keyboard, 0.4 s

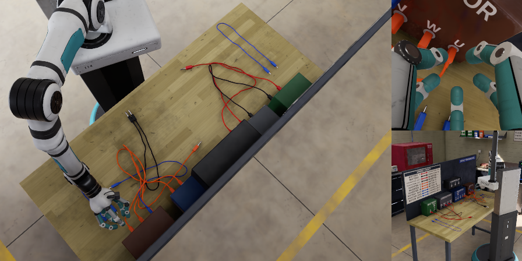R -244 1249 40, 55 57 -61, -83 25 -50, 46, tips 0 -31 146, 29 -9 146, 18 25 146, -18 25 146, -29 -9 147. Base. Camera 1351, 4 95 31, 100 -4 0

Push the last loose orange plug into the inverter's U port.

> a2 r13 w7 q3
